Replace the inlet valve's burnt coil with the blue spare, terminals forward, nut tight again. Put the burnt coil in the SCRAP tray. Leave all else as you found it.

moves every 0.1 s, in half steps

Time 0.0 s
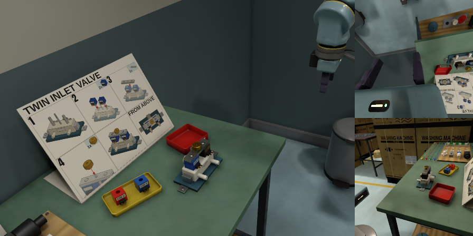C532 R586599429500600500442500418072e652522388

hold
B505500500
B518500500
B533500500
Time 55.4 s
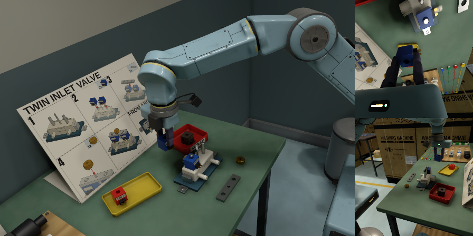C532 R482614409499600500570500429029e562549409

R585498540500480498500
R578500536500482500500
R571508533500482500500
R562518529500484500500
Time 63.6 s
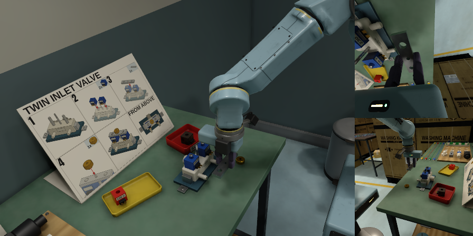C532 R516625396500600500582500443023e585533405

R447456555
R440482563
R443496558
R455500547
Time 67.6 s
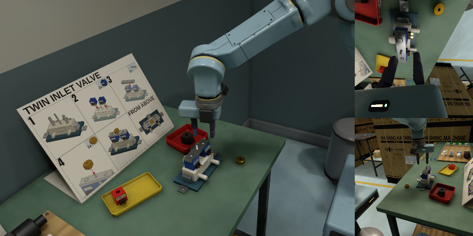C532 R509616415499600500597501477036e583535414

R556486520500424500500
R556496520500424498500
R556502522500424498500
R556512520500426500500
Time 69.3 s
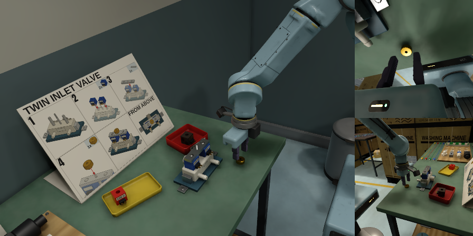C532 R532640423500600500567500574036e590533422

R500528498
R497530497
R497522497
R497514497
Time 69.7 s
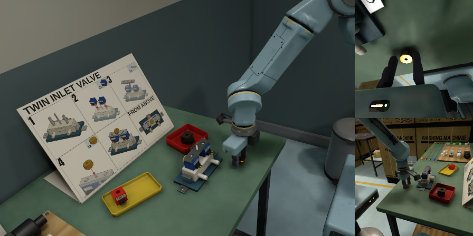C532 R531646423500600500567499574036e586535424

R497506497
hold
hold
R500498500500500500481
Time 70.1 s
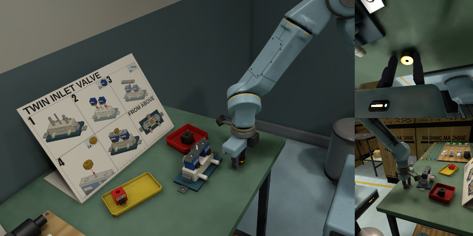C532 R531647422500600501567500574036e585536424

hold
R500500500
hold
hold
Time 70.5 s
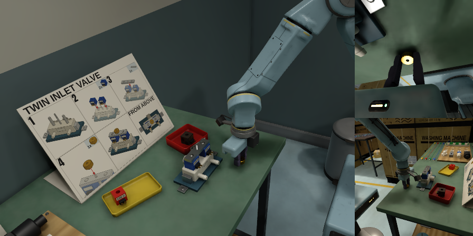C532 R531647422500600500567500574024e586536424

hold
R500500500500500500490
hold
hold
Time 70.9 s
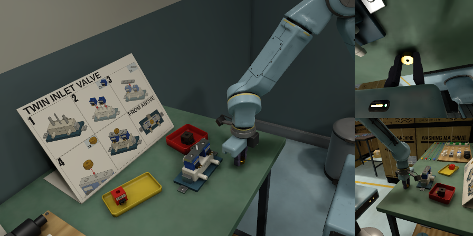C532 R531647422500600500567500574024e586536424

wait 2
R500494500
R500484500
R498464500
R496448499500498500500
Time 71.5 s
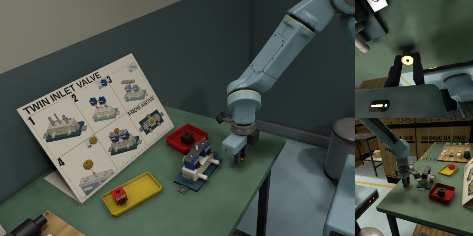C532 R531643422500600501567500574024e588534423

R483432498500494500500
R468422495500490500500
R449426493500486500500
R432440491500482500500
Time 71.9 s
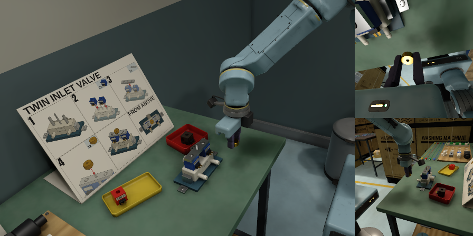C532 R524627421499600500561500579024e592532421

R417458488500476498500
R413468487500474500500
R419476487500476500500
R432482489500480500500
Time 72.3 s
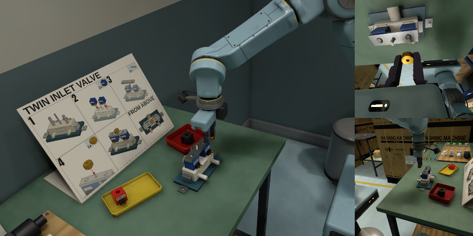C532 R506619419500600500547500589024e582538423

R449488493500486500500
R470492494500490502500
R487496499
hold
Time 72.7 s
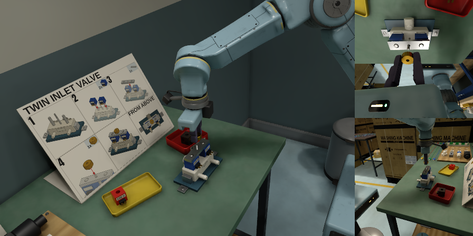C532 R499617418500600500539500592024e576541424

hold
R500500500
hold
R500504500
R500508500
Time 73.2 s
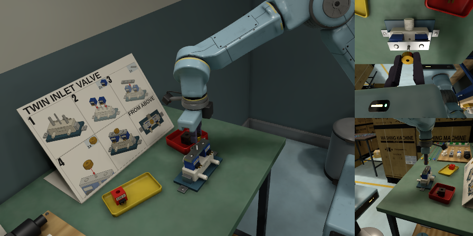C532 R499618418500600500539500592024e576542424

R498510500
R498510500
R500510500
R500510500
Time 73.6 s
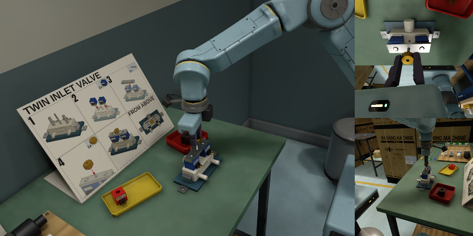C532 R499620418500600500539500592024e575542424

R500510500
R500510500
R500510500
R500510500
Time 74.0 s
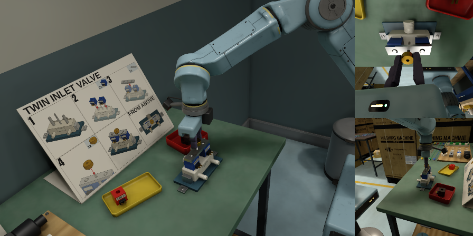C532 R498622418500600500539500592024e574543424

R500510500
R500510500
R500510500
R500508500
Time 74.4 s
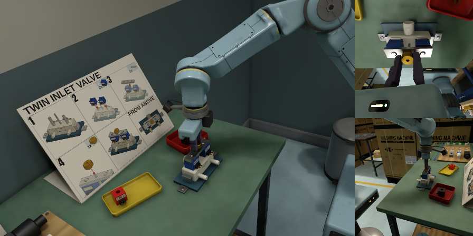C532 R498625418500600500539500592024e574543425

R500504500
hold
hold
R504504499500524498500
R506504499498552498500
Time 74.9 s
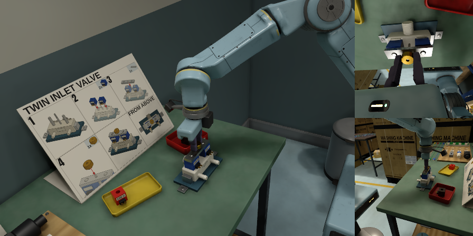C532 R499625417500600500550500587024e574543424

R507504496500580498500
R509504494500600498500
R508504490500606498500
R506504490500610498500
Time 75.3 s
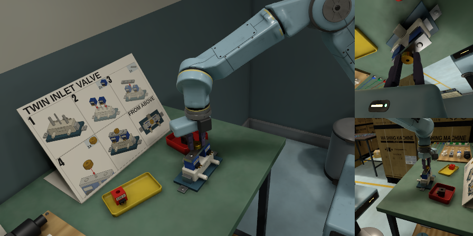C532 R500625416500600499595500531024e574541419

R504504489500610498500e500494461
R502504489502608498500
R498504490502610498500
R496504491500610498500
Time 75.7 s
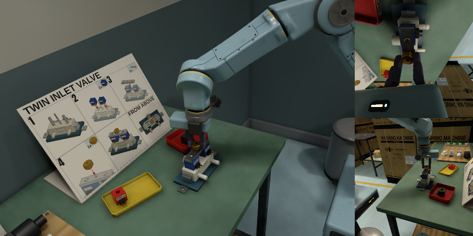C532 R500625413500600500588500453024e574540411

R494504491500610498500
R492504493500608498500
R490504494500610498500
R489504496500612498500
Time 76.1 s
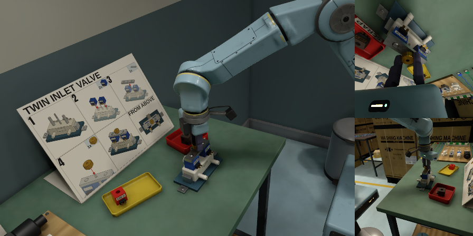C532 R498625412499600500526500403024e573541405

R487504499500614498500
R488504503500614498500
R487504505500614498500
R490504508500616498500
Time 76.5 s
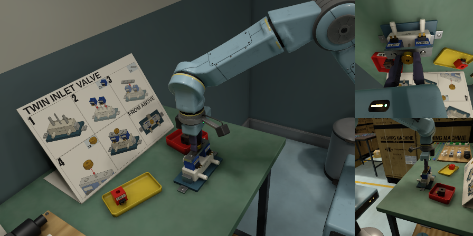C532 R496625412500600500445500417024e570543399

R490504510500618500500
R492504512500620500500e486514464
R493504516500622500500
R497504515500620500500
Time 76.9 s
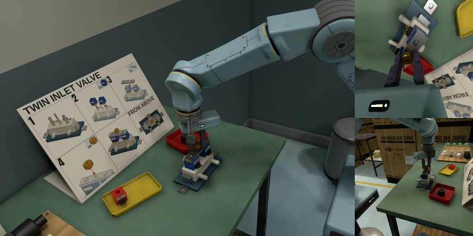C532 R494625414500600500401500490024e567545392

R500504516500618500500
R503504516500620500500
R505504515500620500500
R507504515500620500500
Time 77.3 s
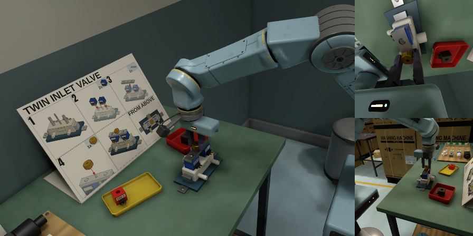C532 R495625416500600499422500563024e566548385

R511504514502620500500
R512504510502620500500
R514504507502620500500e489526449
R513504505502620500500e486532446
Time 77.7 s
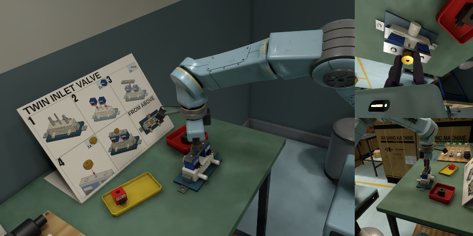C532 R498625417500600499511501599024e564552376

R513504503502618500500
R511504502502602500500
R509504502502576500510
R505504503502544500500
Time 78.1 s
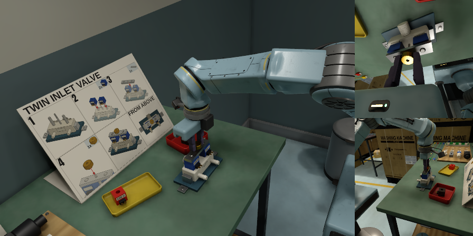C532 R499625416500600499567501575024e562558367

hold
hold
hold
R503500503500494500500
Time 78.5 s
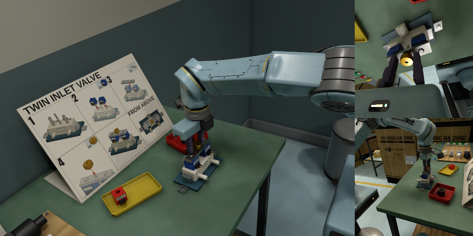C532 R500625417500600500572500570034e562559366

R504498507500484500500
R500498508500458500500
R493500508500426498500
R487500505500400498500
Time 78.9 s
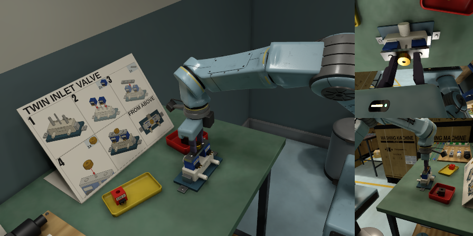C532 R499625419501600500538500593034e563555370

R482500504498386500500
R481500498498382500500
R483500496500380500500
R484500491500382500500
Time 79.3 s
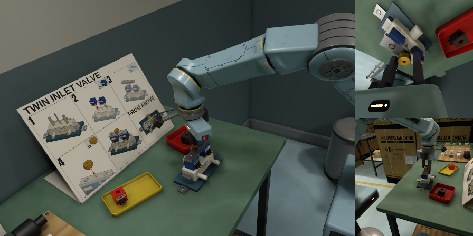C532 R495625418500600500452500588034e564550381

R487500489500382500500
R489500488500380500500
R493500485500380500500
R496498482500382500500
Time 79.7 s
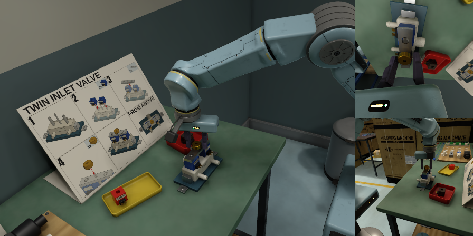C532 R493625416500600500401500517034e566547390

R500500482500382500500
R504500483500382500500
R507500484500382498500e509490523
R511500485500380500500e511488522
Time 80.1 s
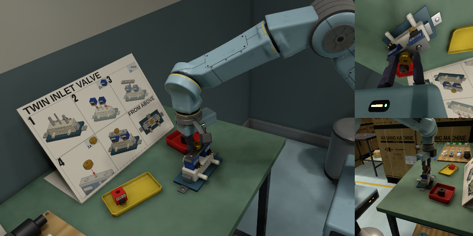C532 R494625412500600500425500434034e568545396

R514500489500382500500e514486526
R515500495500384500500e514488528
R515500495500384500500
R516500498500386500500
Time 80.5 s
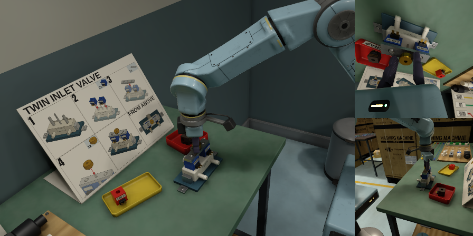C532 R497625411500600500492500400034e571542401

R517498502500386500500
R516500507500388500500
R512500510498390500500
R511500512498392500500
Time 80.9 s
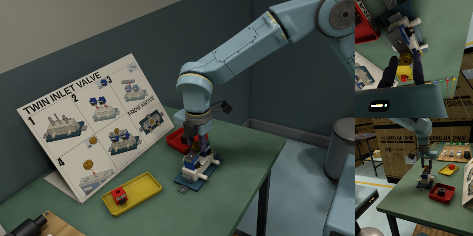C532 R500625412501600500576499435034e574540409

R509500512500394502500
R505500513500392502500
R502500516500394500500
R500500516500396500500
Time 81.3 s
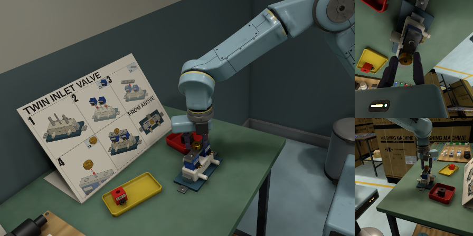C532 R501625415500600500600500510034e575540416

R497500513500396500500
R495500513498396500500e497508525
R490500512498400500500
R490500508500402502500
